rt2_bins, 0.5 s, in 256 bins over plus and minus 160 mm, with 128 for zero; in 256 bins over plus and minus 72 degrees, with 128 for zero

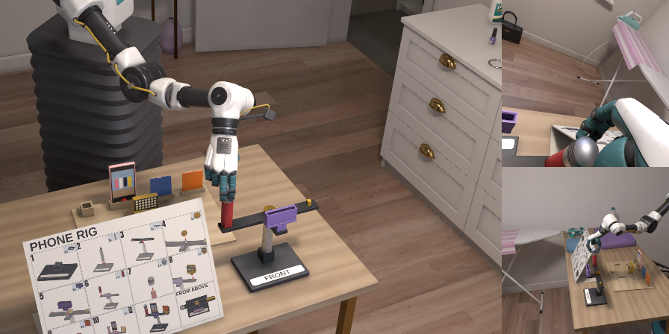R 591 -508 275, 1 0 -100, 28 -96 0, 29, tips 15 23 124, 24 67 125, 6 67 125, -10 41 57, -21 41 52. Base. Camera 1054 -1870 1373, -23 78 -58, 94 32 5

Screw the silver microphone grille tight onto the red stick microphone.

0 128 128 128 129 128 89 217 127 128 129 128 128 128 128 128 128 128 130 127 127 129 127 128 128 128
